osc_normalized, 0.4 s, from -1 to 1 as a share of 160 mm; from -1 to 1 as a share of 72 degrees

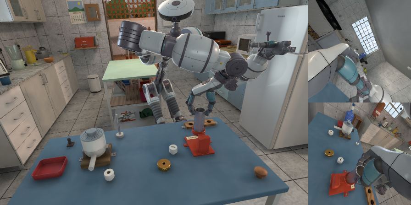R 686 -248 997, 0 -1 -100, -76 -65 1, 40, tips 21 28 153, 33 88 155, 8 89 154. L 738 104 1262, 1 -99 17, -100 -2 -8, 119, tips 21 14 152, 30 -130 154, 6 -130 154. Camera 1193 -757 1388, -80 42 -44, 49 87 -5

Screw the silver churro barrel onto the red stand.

[0.000, -0.008, -0.006, -0.002, -0.002, -0.493, 0.59, 0.004, 0.078, -0.043, -0.002, -0.050, -0.020, 0.003, -0.048, -0.020, 0.000, -0.001, 0.000, 0.000, 0.000, 0.000, -1.00, 0.000, 0.000, 0.000, 0.000, 0.000, 0.000, 0.000, 0.000, 0.000]
